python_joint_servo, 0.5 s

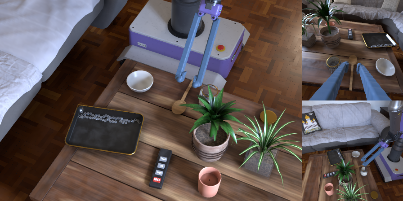R joints 56 81 128 -157 64 17, 247 -585 82, -1 -62 -79, -100 0 1, 40. Torso joints 191. Camera 649 -1712 1427, -28 56 -78, 90 43 -2
arm.servo_j([0.986, 1.415, 2.240, -2.746, 1.122, 0.297])
arm.gripper.move(0.040)
torso.move(0.191)

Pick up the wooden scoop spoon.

arm.servo_j([1.002, 1.421, 2.238, -2.771, 1.126, 0.295])
